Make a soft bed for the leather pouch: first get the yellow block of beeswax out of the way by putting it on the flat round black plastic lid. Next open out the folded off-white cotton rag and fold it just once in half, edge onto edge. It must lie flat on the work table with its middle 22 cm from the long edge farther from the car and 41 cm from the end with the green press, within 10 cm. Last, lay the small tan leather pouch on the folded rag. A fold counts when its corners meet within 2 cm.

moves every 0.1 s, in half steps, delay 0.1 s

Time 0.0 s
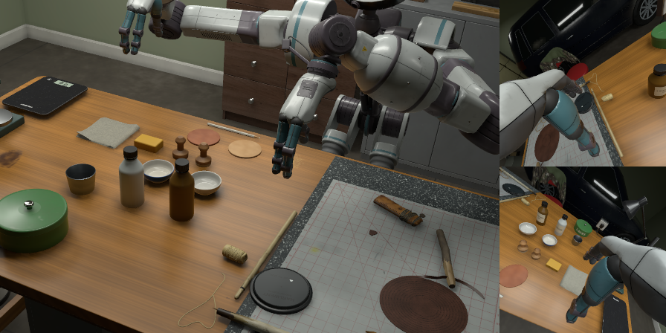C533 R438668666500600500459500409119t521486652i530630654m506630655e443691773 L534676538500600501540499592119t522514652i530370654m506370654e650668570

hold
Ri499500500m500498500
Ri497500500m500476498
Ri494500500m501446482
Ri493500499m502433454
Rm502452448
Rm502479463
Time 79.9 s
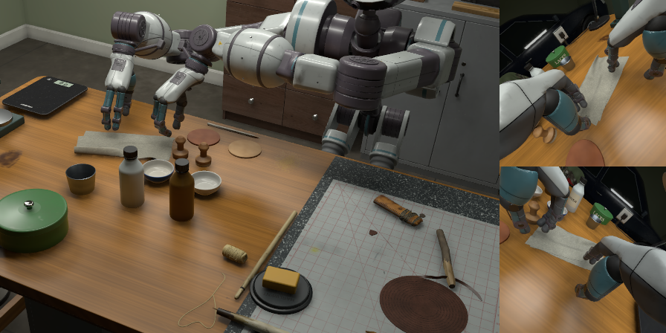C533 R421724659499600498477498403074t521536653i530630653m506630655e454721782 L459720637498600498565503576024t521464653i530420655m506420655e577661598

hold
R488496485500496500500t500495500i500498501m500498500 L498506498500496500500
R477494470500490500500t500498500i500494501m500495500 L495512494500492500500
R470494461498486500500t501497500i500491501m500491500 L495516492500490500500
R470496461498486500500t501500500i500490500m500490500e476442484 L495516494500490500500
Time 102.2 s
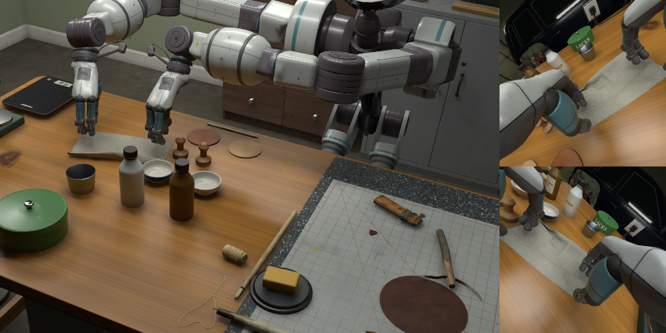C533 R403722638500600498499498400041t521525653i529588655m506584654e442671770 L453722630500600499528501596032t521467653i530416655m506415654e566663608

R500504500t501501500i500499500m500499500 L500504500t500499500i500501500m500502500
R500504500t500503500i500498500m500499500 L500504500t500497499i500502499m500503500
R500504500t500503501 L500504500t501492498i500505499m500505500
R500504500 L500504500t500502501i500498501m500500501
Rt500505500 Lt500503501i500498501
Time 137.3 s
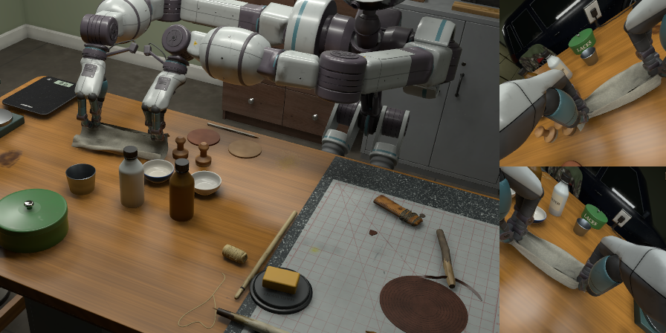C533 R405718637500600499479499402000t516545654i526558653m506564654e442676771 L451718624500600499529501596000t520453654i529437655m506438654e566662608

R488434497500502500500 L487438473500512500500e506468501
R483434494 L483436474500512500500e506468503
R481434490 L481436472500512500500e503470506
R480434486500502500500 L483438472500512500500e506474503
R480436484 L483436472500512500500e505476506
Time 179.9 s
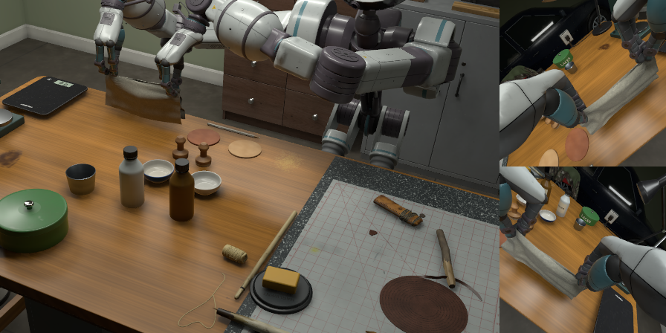C533 R412698675501600502476502403000t520554653i531563655m505564655e450709783 L458701656501600501556498583000t517453654i525435655m506435655e565662610

R482538460516500496500 L484536463513500493500e515480490
R481534454516500496500 L483534457513500493500e511484493
R481530452516500496500 L483528454515500494500e511490491
R479524450514500497500 L481522452515500494500e509500491
R476520446514500497500 L479520450515500494500
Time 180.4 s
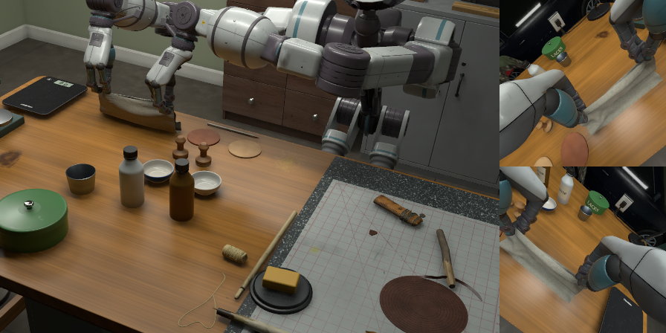C533 R407707665505598517476517404000t520554653i531563655m505564655e446695779 L454710647508599514556484581000t517453654i525435655m506435655e567658608

R474518446514500499500 L477518450514500495500
R474518446514502499500 L479518450514500495500
R479524452514500497500 L481520452514500495500
R481530456514500497500 L481524456514500495500
R482538462514500499500 L482530460514500495500
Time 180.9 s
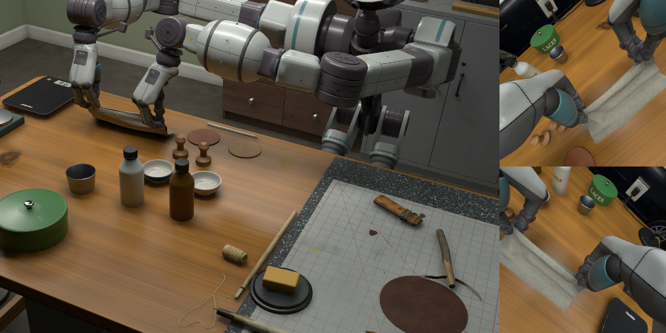C533 R402713652508595530477531408000t520554653i531563655m505564655e441669767 L448715635514595527555470578000t517453654i525435655m506435655e566664607

R482540464514500499500 L484532461512500495500
R484536465512500497500 L486530465512502495500e489520507
R487532467512500497500 L487526467512502497500
R487528473512500499500 L489524471510500497500
R490524477510500499500 L491522475508500497500
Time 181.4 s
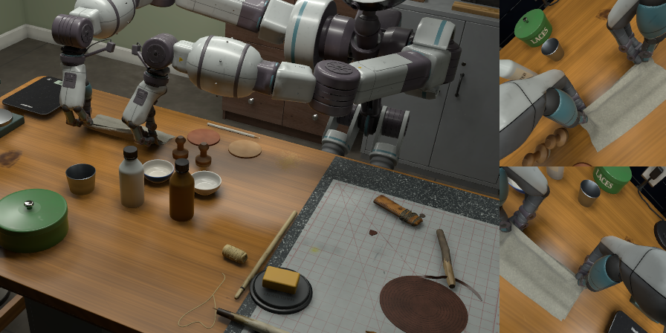C533 R398722644511590542478544413000t520554653i531563655m505563655e439655749 L444722626518591537554459574000t517453654i525435655m506435655e564671609

R493514487506500499500 L495514486
L499506494502500500500
R500498500
L502498500
hold
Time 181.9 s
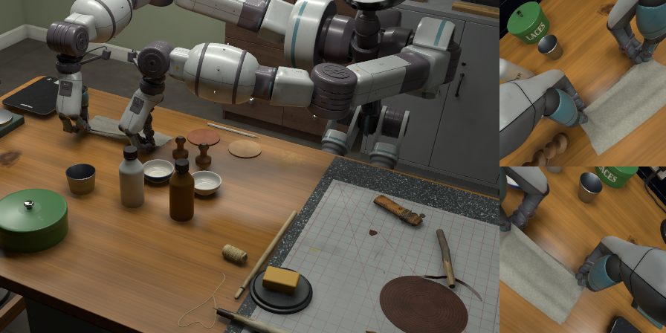C533 R397724641512588546478547414000t520554653i531563655m505563655e439651742 L443724624519590540553456572000t517453654i525435655m506435655e562673610

Rt504523491i498486494
Rt503513494i498494496m501498497 Lt506482493i503513495m500503497
Rt502495499i499509501m501508499 Lt504498498i504498499m500493499
Rt502487500i500513501m501513500 Lt504508499i503490500m500488499
Rt502483501i500513501m501513501 Lt503510500i502484501m500488500
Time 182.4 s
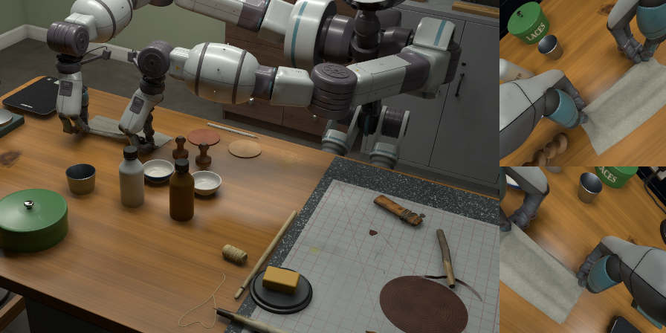C533 R397724641511588545478547414000t520553652i530568655m505567654e439652742 L443724624519590540553456573000t519453653i529433655m506431654e562673610

Rt500487501 Lt502511500i501487499
Ri499504499m500503500 Lt500505500i501495499m500497500
Lt500501500i500501499
Lm500501500
hold
hold
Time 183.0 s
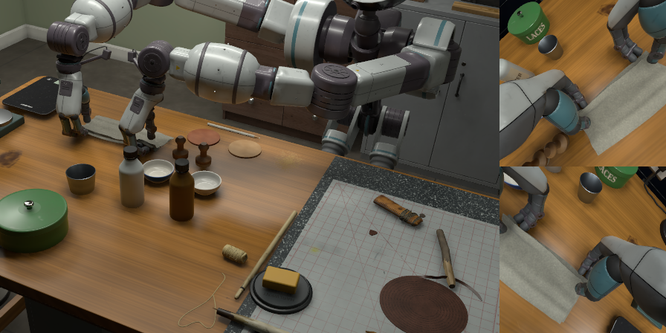C533 R397724641511588545478547414020t521537653i530579654m506578655e439652742 L443724624519590540553456573021t522463653i530422654m506421654e562673610

R500500498494500501500i500499500 L498500498494500503500
R498500496488500503500 L497500494490500505500
R496500496480500504500 L495498492485500508500
R495500494475500507500 L495500490479498510500
R495500492471500507500 L493500491473498513500
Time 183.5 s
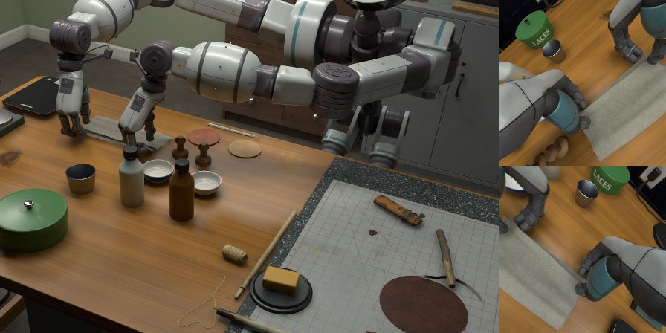C533 R396724640509593536477537410020t521537653i530578654m506578655e439654747 L442725622516593532555465576020t522463653i530422654m506422654e563672609

R495500490469500507500 L493500489473498513500e513474491
R497502490471500507500 L495500488475500511500
R497502492474500505500 L495502488479500510500
R497500494482500504500 L495502492485500508500
R498502496488500503500 L497502494490498505500
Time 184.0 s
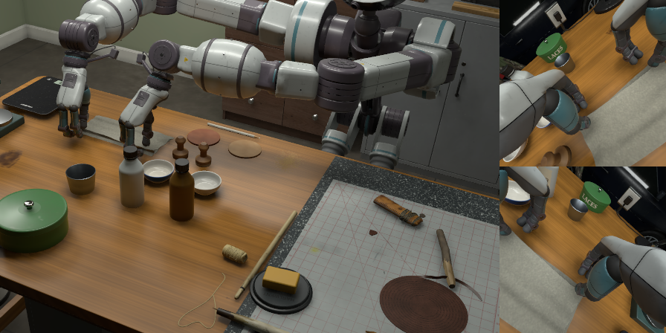C533 R395725637503599513476513404020t521537653i530578654m506578655e439665760 L440725618505599511556488582020t522463653i530422654m506422654e566667607

hold
R500500500498500500500 L500500500498500502500
hold
hold
R500482502498500500500 L500480500t500502500i500498500m500497500
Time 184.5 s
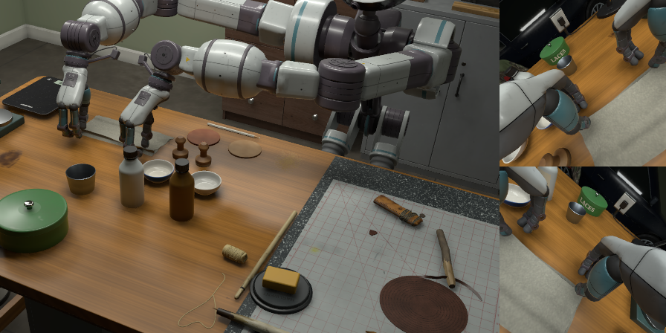C533 R394725636502600509476509403020t521537653i530578654m506578655e440668762 L440725618503600508556492582020t522463653i530422654m506422654e566667607

R498460502 L500456500500502500500t500505500i500494500m500494500
R497434506498500500500 L502426502t500509500i500491500m500491500
R495418513496500500500e500494502 L506408501498504500500t500511500i500489500m500490500e505450506
R491408527e504508516 L514398499t500511500i500489500m500489500e510442503
R484412542496500502500e504514522 L524396497498504500500t500511500i500489500m500489500e522442496
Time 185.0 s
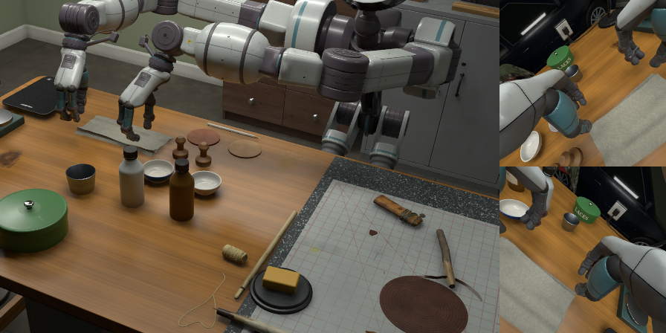C533 R394710638502600506476506403020t521537653i530578654m506578655e440668764 L441709617503600507558492581041t522473653i530411654m506411654e567660607

R476422557496500502500 L539404492500504500500t500509500i500491500m500491500e538444482
R473428567496500500500 L559416484500504500500e558426474
R472436575496500500500 L578434478500506500500e578432460
R470440578 L594452474500506500500e589458446
R471448571498500500500 L602470471500504500500e596480440
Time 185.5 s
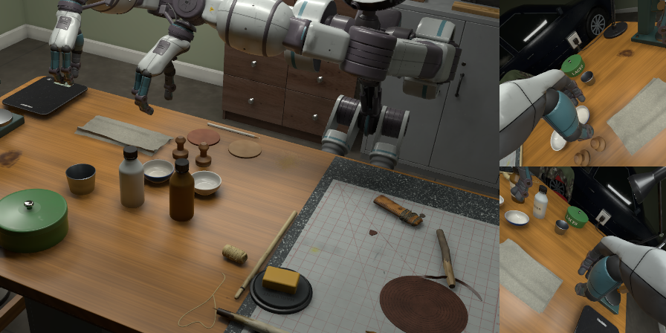C533 R387691655500600501476501403020t521537653i530578654m506578655e442675771 L455687614502600506561494579062t521483653i530401654m506401654e579643602

R474454561 L603482467500504500500e590500440
R479466548500500500500 L603490465500504498500e592512442
R486476536500500502500 L603494467500504498500e595510448
R492488519 L605496467e600506453
L607500467500504498500e602510457
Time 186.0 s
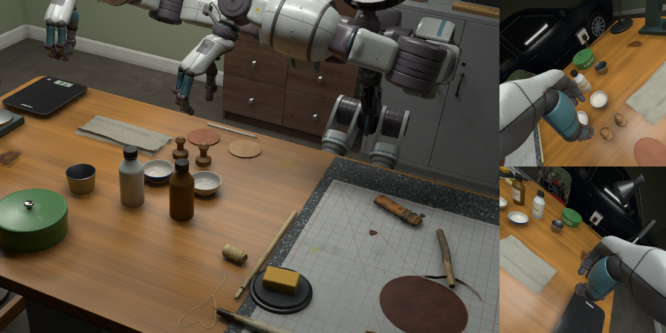C533 R382681668500600499475499403020t521537653i530578654m506578655e443680774 L482683606502600504564496576062t521483653i530401654m506401654e604642587

L605504465e601510463
L605506465502504498500e605514467
L603506465e606512473
L605506465500504500500e608518477
L605504465e607518483
